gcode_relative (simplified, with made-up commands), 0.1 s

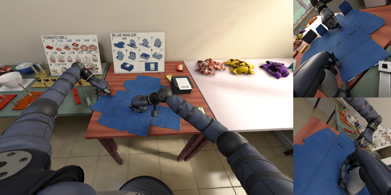R 472 187 0, 0 24 -97, -2 97 24, 0, tips 16 39 104, 19 51 107, 6 43 68, -10 41 61, -21 40 55. L 535 434 -2, 1 -6 -100, -2 100 -7, 27, tips 16 -18 107, 16 -76 108, 6 -44 74, -10 -40 66, -21 -39 60. Base. Camera 123 20 523, 66 19 -73, 28 -96 0

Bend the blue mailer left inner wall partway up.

T2 G91 G1 X0.4 Y0.6 Z4.7 A-1.3 B-0.3 C0.1 S25.4
